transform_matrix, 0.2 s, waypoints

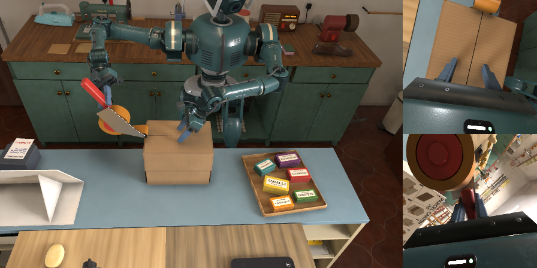R 493 -454 359, 92 19 -34, 2 84 54, 22. L 491 -187 211, 1 -51 -86, -100 -2 -1, 58. Base. Camera 1365 -212 1056, -71 9 -69, 6 100 6
right matrix: -0.385 0.022 0.923 0.493 0.505 0.842 0.191 -0.454 -0.773 0.539 -0.335 0.359; gripper: 0.022
left matrix: 0.010 -1.000 0.013 0.491 -0.859 -0.015 -0.512 -0.187 0.512 -0.005 -0.859 0.211; gripper: 0.058
base: 0.000 0.000 0.000

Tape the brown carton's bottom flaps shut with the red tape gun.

right matrix: -0.371 0.003 0.929 0.494 0.498 0.845 0.196 -0.448 -0.784 0.535 -0.314 0.365; gripper: 0.001
left matrix: 0.007 -1.000 0.011 0.490 -0.867 -0.011 -0.499 -0.187 0.499 -0.006 -0.867 0.207; gripper: 0.057
